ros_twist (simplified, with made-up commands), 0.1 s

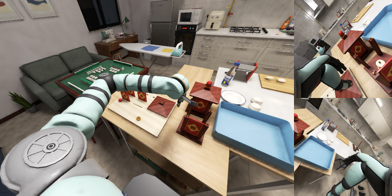R 379 -322 427, -1 0 -100, 92 -40 -1, 81, tips 13 -10 103, 18 89 104, 3 90 105. L 516 114 219, 4 2 -100, -100 0 -4, 29, tips 13 -18 105, 18 -60 106, 3 -61 105. Base. Head 33 38. Camera 123 46 610, 59 43 -68, 54 -84 -6

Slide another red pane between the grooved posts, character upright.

right_twist: {linear: {x: 0.000, y: 0.000, z: 0.000}, angular: {x: 0.00, y: 0.00, z: 0.00}}
right_gripper: {position: 0.081}
right_thumb: {thumb_x: 0.000, thumb_y: 0.000, thumb_z: 0.000}
right_index: {index_x: 0.000, index_y: 0.000, index_z: 0.000}
right_middle: {middle_x: 0.000, middle_y: 0.000, middle_z: 0.000}
left_twist: {linear: {x: 0.051, y: 0.223, z: -0.010}, angular: {x: 0.00, y: 0.00, z: 0.00}}
left_gripper: {position: 0.030}
left_thumb: {thumb_x: 0.000, thumb_y: 0.000, thumb_z: 0.000}
left_index: {index_x: 0.000, index_y: 0.000, index_z: 0.000}
left_middle: {middle_x: 0.000, middle_y: 0.000, middle_z: 0.000}
cmd_vel: {linear: {x: 0.000, y: 0.000}, angular: {z: 0.00}}
head: {pan: 0.00, tilt: 0.00}
